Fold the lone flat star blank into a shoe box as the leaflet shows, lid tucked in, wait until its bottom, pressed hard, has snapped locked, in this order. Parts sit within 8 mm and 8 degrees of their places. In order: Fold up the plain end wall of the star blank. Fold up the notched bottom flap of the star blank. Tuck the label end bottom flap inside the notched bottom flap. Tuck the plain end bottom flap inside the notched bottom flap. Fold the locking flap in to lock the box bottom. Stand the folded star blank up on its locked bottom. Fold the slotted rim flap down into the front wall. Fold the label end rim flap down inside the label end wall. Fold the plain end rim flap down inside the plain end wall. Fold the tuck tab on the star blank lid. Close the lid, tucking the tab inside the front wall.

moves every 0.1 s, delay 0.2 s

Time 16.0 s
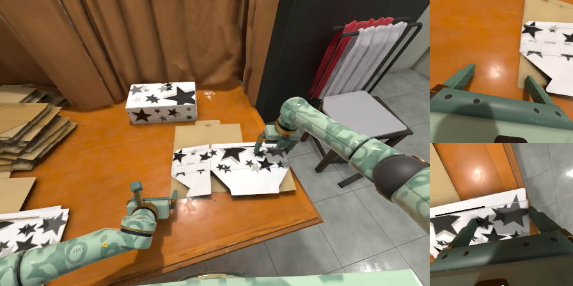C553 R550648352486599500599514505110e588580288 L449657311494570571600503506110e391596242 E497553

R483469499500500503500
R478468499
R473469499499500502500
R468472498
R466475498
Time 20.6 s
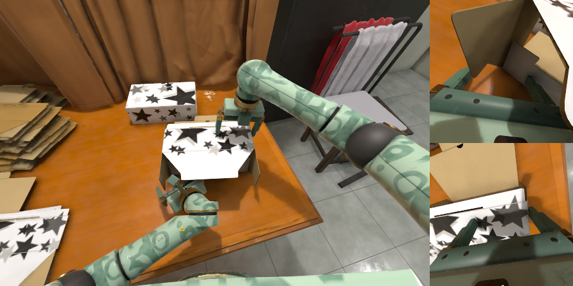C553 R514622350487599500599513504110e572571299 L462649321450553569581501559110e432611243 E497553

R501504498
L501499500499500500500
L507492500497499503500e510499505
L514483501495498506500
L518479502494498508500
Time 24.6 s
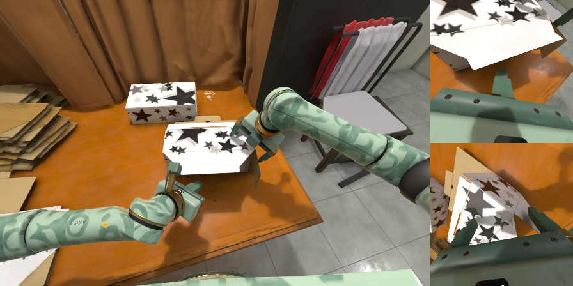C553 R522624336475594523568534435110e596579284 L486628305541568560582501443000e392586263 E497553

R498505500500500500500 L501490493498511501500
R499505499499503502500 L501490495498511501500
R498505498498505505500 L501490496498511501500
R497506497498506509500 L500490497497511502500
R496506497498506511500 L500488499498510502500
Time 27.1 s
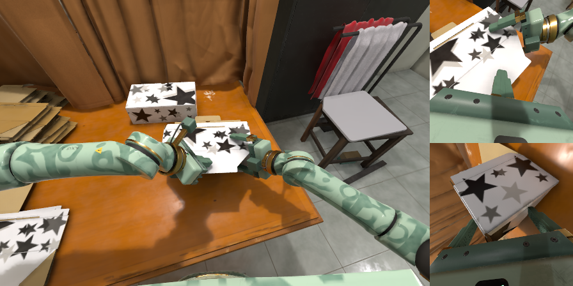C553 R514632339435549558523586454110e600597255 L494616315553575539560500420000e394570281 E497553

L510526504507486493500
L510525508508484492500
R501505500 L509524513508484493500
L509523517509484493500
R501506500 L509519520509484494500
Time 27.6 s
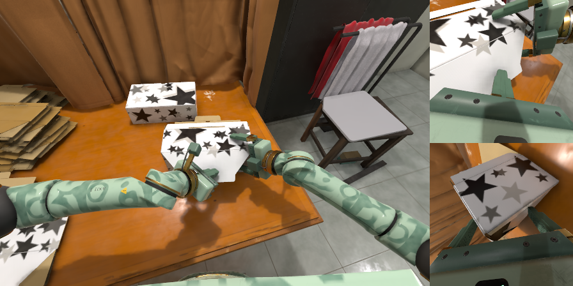C553 R514632339435549558523586454110e600597255 L499631317550564558576500435000e403590270 E497553

R501507500 L505515524510486494500e524521486
R501508499 L501510526510489494500e519513491
L499506521506494497500e511506497
R500508500 L499501515502498499500e505500503
L500500511e502498505
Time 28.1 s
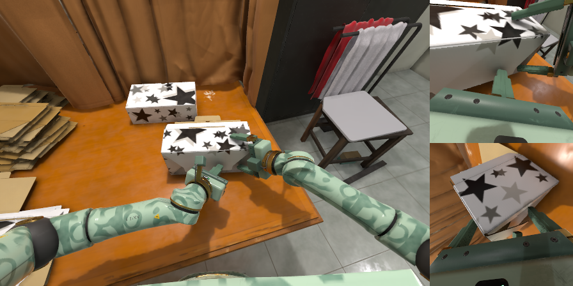C553 R514632339435548558523586454110e600597255 L502639329539548578590500455000e414600263 E497553

L499500509e502498504
Le501499503
hold
L500500505
L500500504
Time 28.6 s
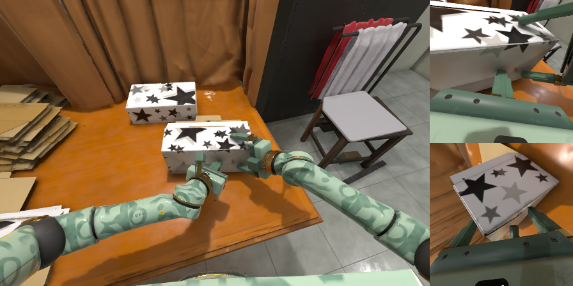C553 R514632340435548559522586454110e600597255 L502639332539548579590500456000e414599265 E497553

R501506498 L500500499
R501503497 L499499492
R501497495 L491498484
R503491492 L481497479
R511484487 L468495480e467493485
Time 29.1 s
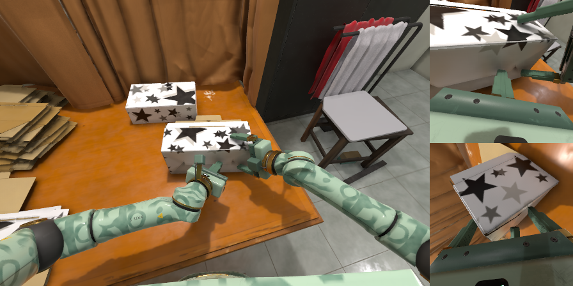C553 R514632338435549558523585453110e600597254 L500639328539548579590500456000e412600261 E497553

R521480483 L457495483e459486484
R528478482 L451494487501500500500e456480483
R529478483 L453494491e459478484
R519486489 L470496495
L490499499
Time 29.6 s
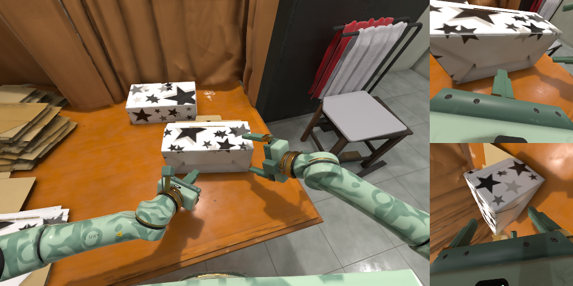C553 R526621330436550558524585453110e614588248 L478636320539547579590500456000e391592253 E497553

L499500501
hold
R501500500500499500460 L498499500499499500500
R505502501500497497460 L489497500496499500500
R509506503499494493460 L477494501491498500500
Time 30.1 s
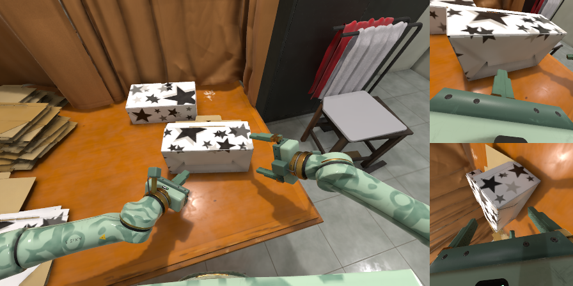C553 R528620330435550557524585453109e615586248 L475636319538548579590499457000e389591252 E497553

R512509505499490490460 L468493502486496500500
R515510506499488489460 L462492504484495499500
R515509508498487488460 L464493505483496499500e477465509
R512509508498487487500 L469494506482496500500e483466512
R508509509499487487500 L476496508482495500500e490473514
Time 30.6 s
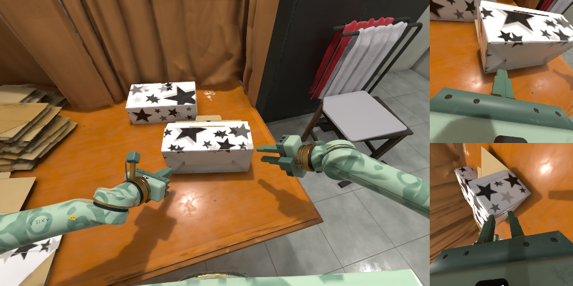C553 R535625333436563544547578458000e620576257 L458632321534565567593489464000e377576254 E497553

R504509509499487488500 L483497510482495499500
R502509510498488488500 L491499512482495499500
R501508512498488487500 L497500515482495500500
R500508513499487487500 L499503520482495500500
R499508514499487488500 L499504525482495500500
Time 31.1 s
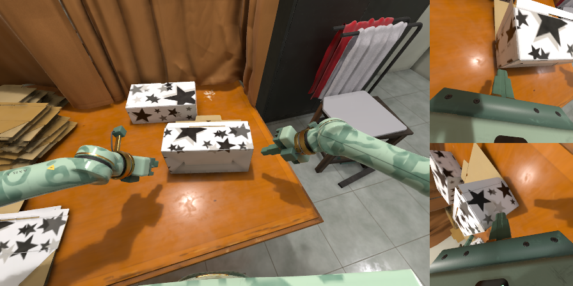C553 R537630338444578528573562471000e615574268 L450631327529584545595478479000e376566263 E497553

R498508514499488488500 L500506529482496499500
R498507515499488487500 L500507533482496499500
R497507517499488487500 L499509536482495500500
R496506518499488487500 L499510535484495500500
R494506518499488487500 L500506522490497499500
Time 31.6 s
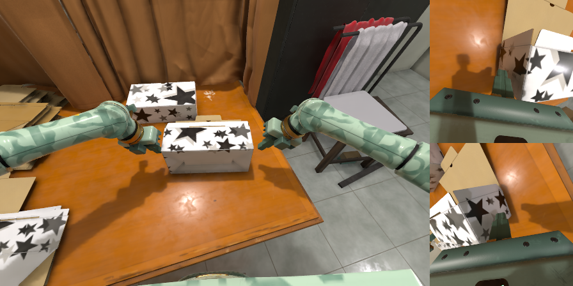C553 R536634346459590514590543491000e603574282 L450635344527595516596473495000e391564281 E497553

R493505517499488488500 L501501507
R490502510499493493500 L504499499
R488500502 L510499499
R489500499 L512500500
R491499499501500500500 L510499499
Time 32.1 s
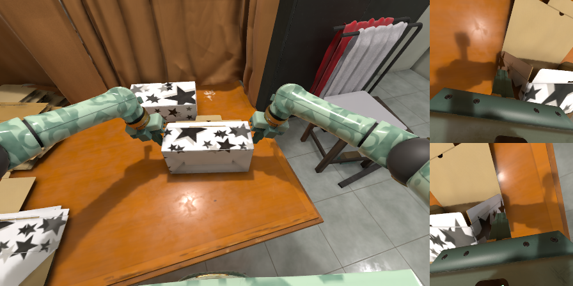C553 R531637353472596506596528505000e590573292 L453637350528596508596472500000e399564287 E497553

R494496496505500500500 L505497496505500500500
R494493491510500501500 L505494492510500500500
R495491485515500502500 L505491486514500500500
R496489482518499503500 L505490482518500499500
R496489481519499503500 L505490481519501499500
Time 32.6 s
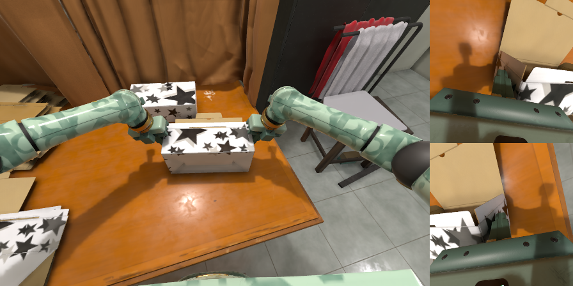C553 R530635350474594520596525508000e595574288 L454635347525594521597475497000e394564283 E497553

R495490480520499503500 L505492480519501499500
R495492480520499503500 L505493480519501499500
R496493479519499503500 L506494479520501499500
R496494478519499503500 L506496479520501498500
R495496479519499503500 L505498479519502498500
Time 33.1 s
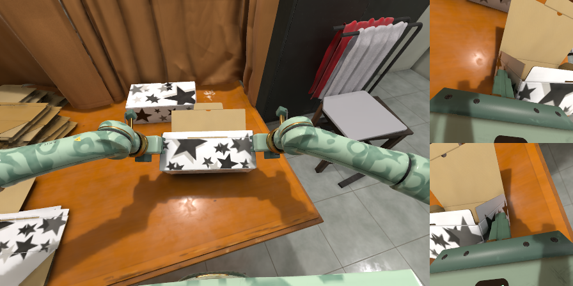C553 R530630340472581552596522518000e607578274 L454630337524581554597479488000e382568269 E497553

R495498479520499503500 L505500478519502499500
R496500477519499502500e506514470 L506501477518501499500e497518473
R495503471511499502500 L506505472511501499500e497512478
R495507467 L506509468
R495511470 L506514470
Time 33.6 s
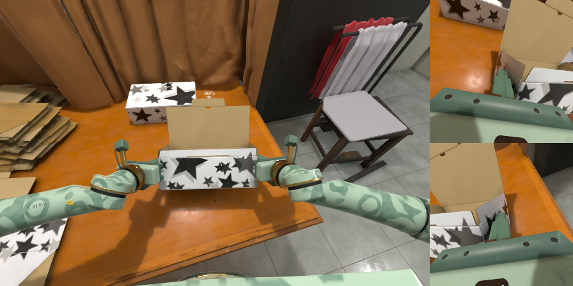C553 R531631329472560575596515523000e612585259 L454630325524559577597484482000e378577254 E497553

R495515478 L506517478
R495517494499498502500 L505519493
R494518511 L505519511
R493513527 L505513527
R493507534 L504507535e510500522
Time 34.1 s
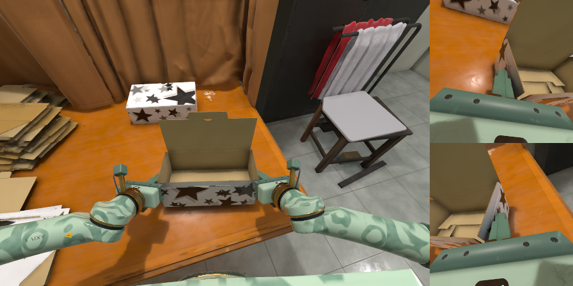C553 R531638323471559575596516524000e611588253 L454638319524559577597484482000e379581250 E497553

R494502530 L504502531e509497521
R495500523 L505499524e507497516
R495499512 L505499512
L505499503
hold
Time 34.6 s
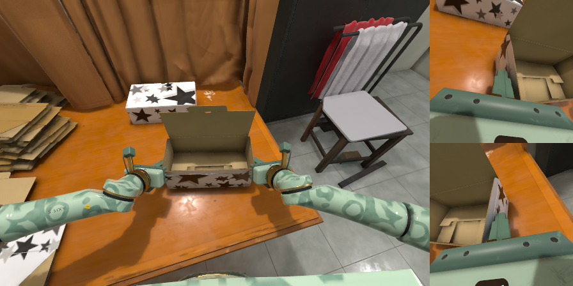C553 R530640337471560575596516524000e607588261 L454641333524560576597484482000e383581258 E497553

hold
R502497499 L497497499
R510493499499499501500 L490494498499502499500
R513481502493501498500e513480511 L489489499495503504500
R509470503487503496500e509475523 L493486499490504509500
R502470504483503494500 L495485499487505511500
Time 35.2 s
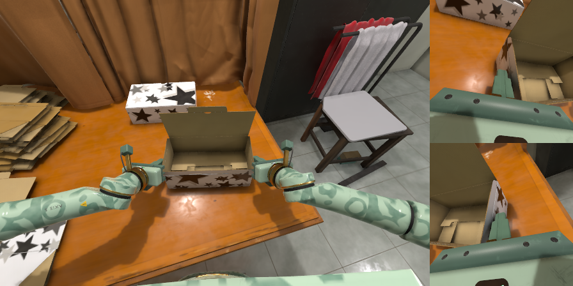C553 R533638336471561573596517524000e611584263 L452639333525561575597484481000e380577258 E497553

R494473504482503493500 L495486497486506512500
R481478505482503493500 L495487496487506512500
R470484506483504494500 L496488495487506512500
R465492506483504493500 L497489494486506512500
R464500506482503493500 L498490493486506512500
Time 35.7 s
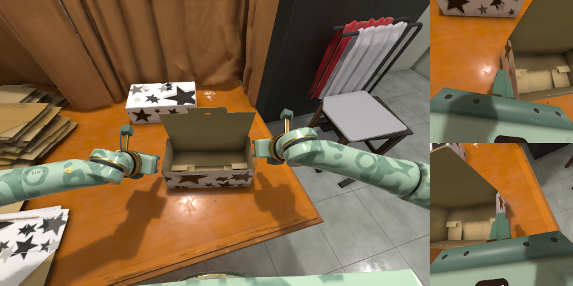C553 R529624339483583553598512513000e601578281 L449631332517580557596499473000e379565268 E497553

R465507506483503494500 L498491491486506512500e509482520
R466512505483504494500 L497491488487506512500e510482519
R470519504484503494500 L498491486487505512500
R475526504484502496500 L498493485486505512500
R481537503486501498500 L498494484486506512500
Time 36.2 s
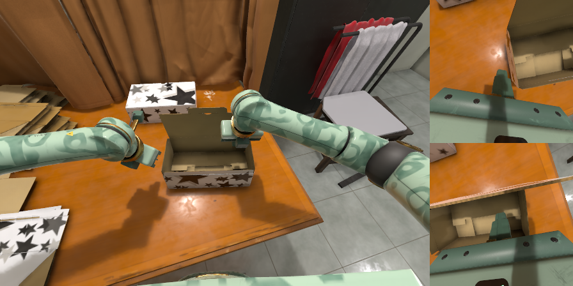C553 R510627342497597524600502504000e573576296 L447626327503594534591511461000e384556278 E497553

R487546502488500499500 L499494483487506512500
R494550501493500500500 L500496484489505510500
R499549500 L500497488491503508500
R501536500 L499498493
R501521500
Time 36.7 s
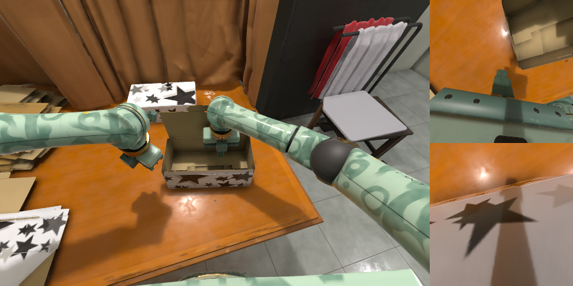C553 R502650344501600502600499503000e554581294 L447624318486598513584518448000e390551285 E497553

R500513500
R501510500 L500500499
R501508500
R501508500500500500500
hold
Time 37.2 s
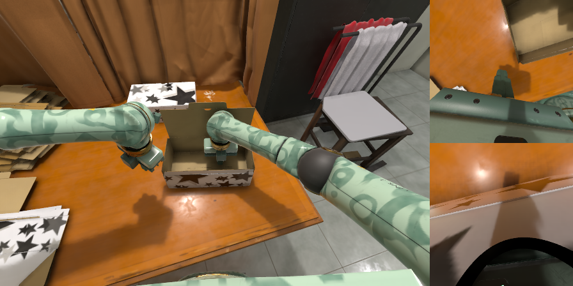C553 R502658344500600503600500503000e551582294 L447623318484598511583519448000e391551286 E497553

hold
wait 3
L500500502
hold
hold
hold
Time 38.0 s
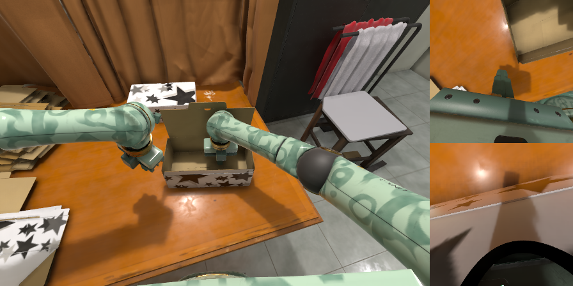C553 R502658344500600502600500503000e550582294 L447623318484598510583519448000e391551286 E497553

L506501501499501500540
R501509500 L513502500499501500540
L520503500500501500540
L523504500500500500540
L521504500500500500500
L516504501
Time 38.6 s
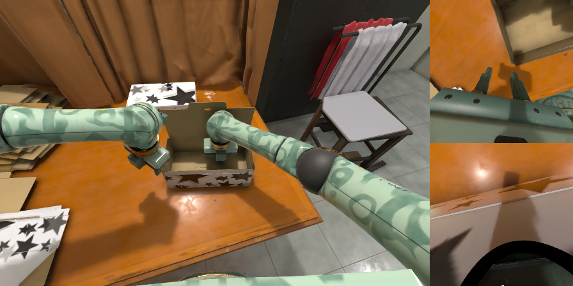C553 R502658344500600502600500503000e550582294 L453624318484598510582519446054e397552291 E497553

L509508502500501500500
L503513504
L500509509500502500500
L500503514500504500500
L500501514
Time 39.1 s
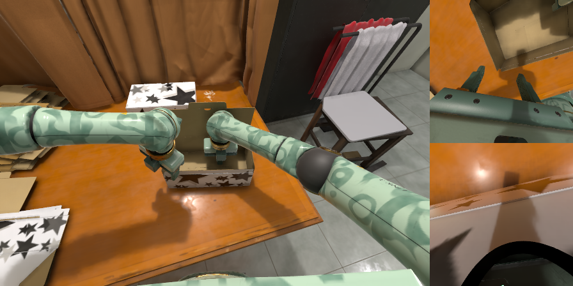C553 R502658344500600502600500503000e550582294 L459629318484598510582519446070e402555292 E497553

L500502510
L500504508
L500506507500501500500
L500508507500507500500
L502509506500513500500
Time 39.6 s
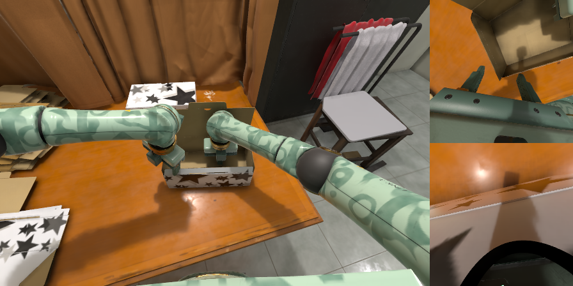C553 R502658344500600502600500503000e550582294 L459630324484598511580519443070e403556293 E497553

L503507505500515500500
L504504505500515500500
L504502505499514499500
L503502504498513498500
L503503504496511497500
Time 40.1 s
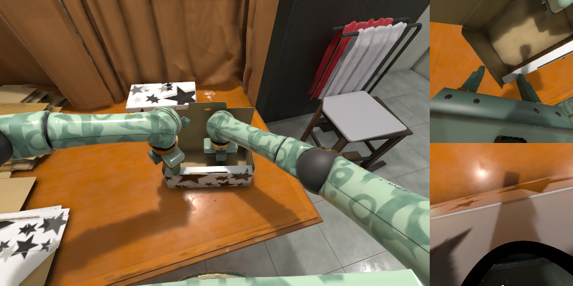C553 R502658344500600502600500503000e550582294 L461633327488598514562518423070e403558292 E497553

L503504504493509495500
L503507503491506494500
R501507500 L504510502490503493500
R501495500 L503507502493502495500
R500480499 L501502501
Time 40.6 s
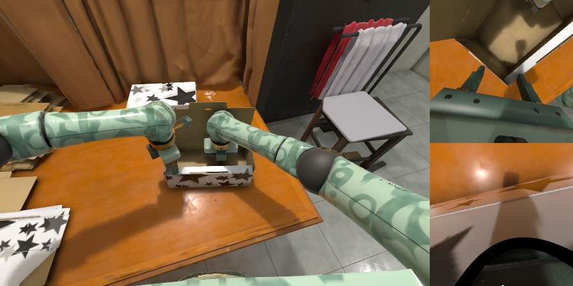C553 R502658344500600502600500503000e551582294 L461635328497600504552505415070e403560291 E497553

R499460499e519489509
R501450498
R505448496
R511450493
R525460489499500500500
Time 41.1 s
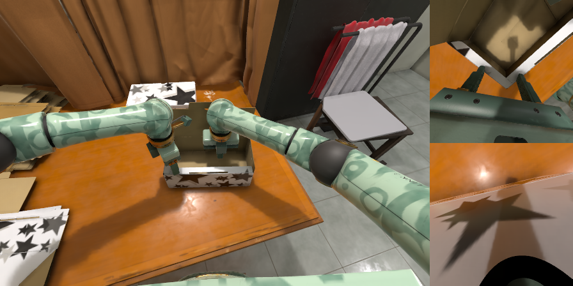C553 R502641343500600503600500503000e561577297 L462635327500600500551500414070e403560291 E497553

R538472485498500500500
R546486483
R549497482
R547509482498500499500
R538517484
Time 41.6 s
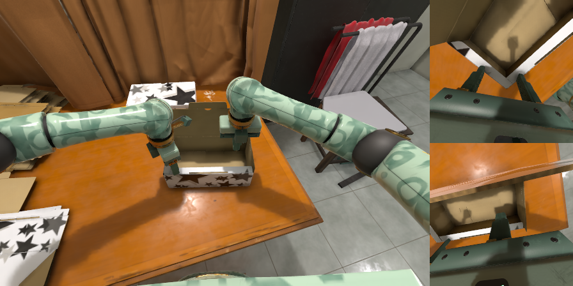C553 R520625336499600502600500503000e584573294 L462635327500600500551500414070e403560291 E497553

R516515490
R495508496499500500500
R488504499
R490503499
R492504499
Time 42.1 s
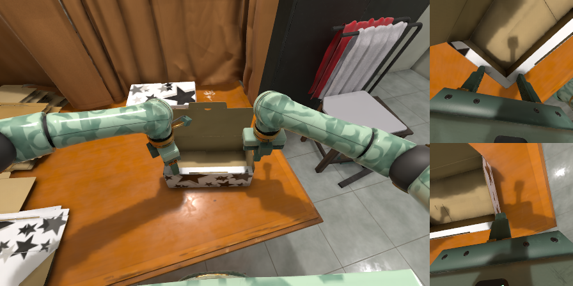C553 R529631330500600500600500503000e590575290 L462635327500600500551500414070e403560291 E497553

R493506500
R495507500
R498508500
R500506500
hold
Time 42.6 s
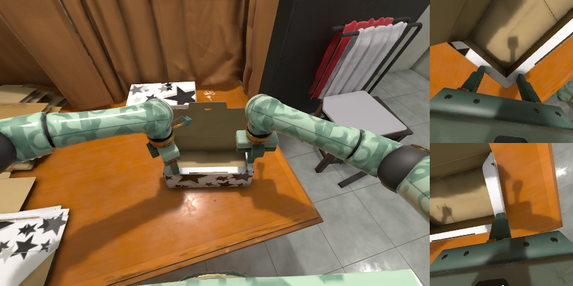C553 R526634330500600500600500503000e587577290 L462635327500600500551500414070e403560291 E497553

hold
R501495499 L500494499
R499486498 L498486500500501500500
R493473490499500502500 L487478503502506498500
R486464481498499505500 L475474506505511496500
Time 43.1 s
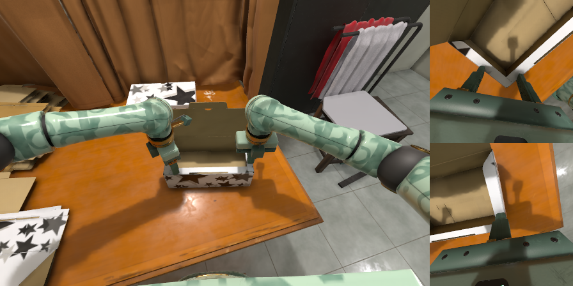C553 R526632330500600500600500503000e587576291 L461632327500600500550500414070e402559290 E497553

R477464477497499506500 L472475510506514495500
R470469477496500507500 L476477514506515494500
R464475480496500507500e485495509 L481478522506515494500
R459480482497499507500e478499510 L484480529506515495500
R454484485497499507500e472501510 L485481534507515495500
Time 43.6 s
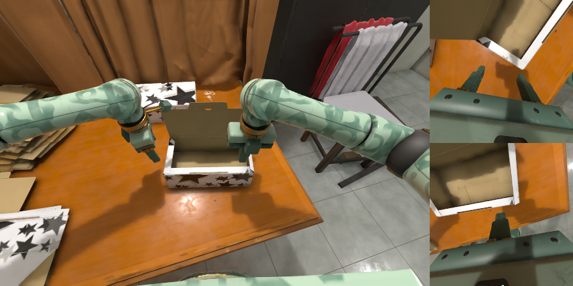C553 R513615319489599495599511503000e586570295 L449619335511599510527506404070e389554283 E497553

R454489488497500506500 L489483535507514495500
R460493491498500505500 L499484529506512496500
R470497494498500504500 L512485519504509497500
R484499497499500503500 L529488510503505498500
R495499499 L541492504
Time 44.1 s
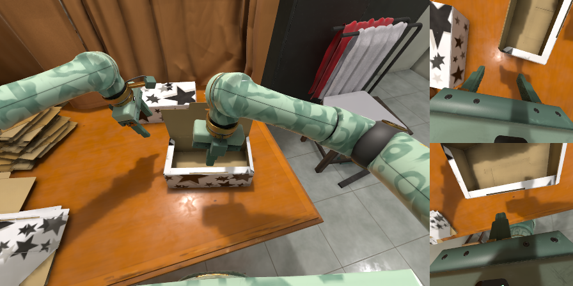C553 R491609313479597490598521503000e571570300 L447610351523596515504515401070e391553285 E497553

L541496499
L532498497500500500500
L517499497
hold
hold
